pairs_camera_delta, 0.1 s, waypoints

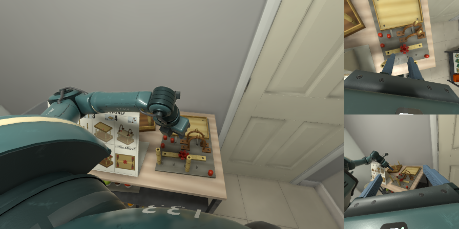R 370 132 169, -49 -51 71, 87 -22 44, 110. L 17 73 505, 20 50 84, 85 35 -41, 35. Base. Head 34 40. Camera 1411, 0 -76 -65

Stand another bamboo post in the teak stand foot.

R: position x=+0 y=+0 z=+0 | L: position x=+35 y=+69 z=-23 rotation rx=-0.4 ry=+3.9 rz=+3.4 | base forward=+0 left=+0 turn_left=+0.0 | head pan=-0.2 tilt=-0.1
